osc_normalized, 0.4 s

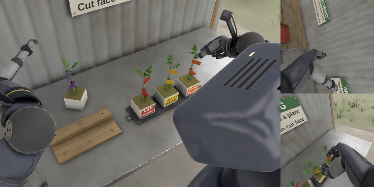R 490 -368 282, 58 40 -70, 44 -89 -15, 25, tips 15 19 124, 15 74 125, 6 43 71, -10 41 64, -22 40 57. L 511 203 508, 83 -55 11, -55 -75 38, 96, tips 15 12 123, 21 -106 124, 4 -106 125, -13 -107 122, -28 -104 102. Camera 1 228 858, 56 -39 -73, -55 -83 2

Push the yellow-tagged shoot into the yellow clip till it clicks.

[-0.040, -0.067, 0.215, 0.007, 0.106, 0.039, 0.47, -0.001, 0.002, 0.006, 0.000, 0.000, 0.000, 0.000, 0.000, 0.000, 0.000, 0.001, 0.008, -0.003, 0.000, 0.010, 0.000, 0.000, 0.000, 0.000, 0.000, 0.000, -1.00, 0.000, 0.000, 0.000, 0.000, 0.000, 0.000, 0.000, 0.000, 0.000, 0.000, 0.000, 0.000, 0.000, 0.000, 0.000]
